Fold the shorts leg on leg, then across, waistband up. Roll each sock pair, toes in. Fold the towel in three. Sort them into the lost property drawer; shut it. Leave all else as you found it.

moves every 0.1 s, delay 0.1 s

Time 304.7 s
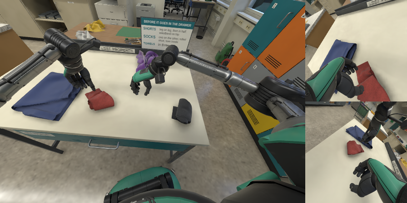C553 R492593332500600500401500516028t515525624i521568626m504568626r487569622l473570609e594554299 L431590335518598487578478441050t515486624i521421625m504421625r488421622l473418609e403558252 E483541

L514494488509503511500
L514498488507508508500
L513499487505512505500
L513500486504515504500
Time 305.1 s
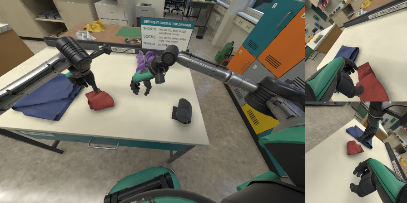C553 R492593332500600500401500516028t515525624i521568626m504568626r487569622l473570609e594554299 L437588330501600500575499434050t515486624i521421625m504421625r488421622l473418609e400559249 E483541

L514500485504515503500
L515501483504515503500e488499486
L515501482504515503500
L513501483504514503500
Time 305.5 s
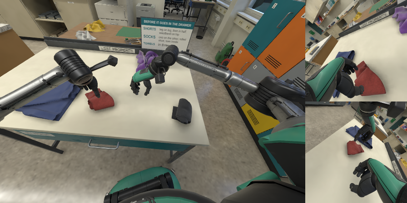C553 R492593332500600500401500516028t515525624i521568626m504568626r487569622l473570609e594554299 L442588324496600507559508420050t515486624i521421625m504421625r488421622l473418609e396559244 E483541

L512502485503511502500
L509501489503508502500
L507501492502506501500
hold
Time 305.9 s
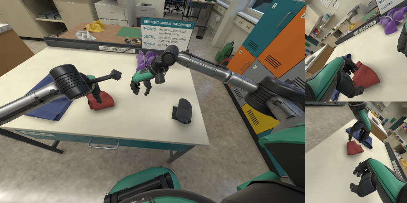C553 R492593332500600500401500516028t515525624i521568626m504568626r487569622l473570609e594554299 L447588319494599512546514412050t515486624i521421625m504421625r488421622l473418609e394559240 E483541

L501500499
hold
hold
L498501501
L497502502500499500500
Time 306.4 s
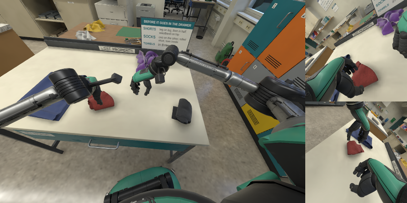C553 R492593332500600500401500516028t515525624i521568626m504568626r487569622l473570609e594554299 L447589318494599512545514412050t515486624i521421625m504421625r488421622l473418609e394559240 E483541

L495504503500498500500
L494506504500497500500
L492508505500496500500
L492509505500496500500
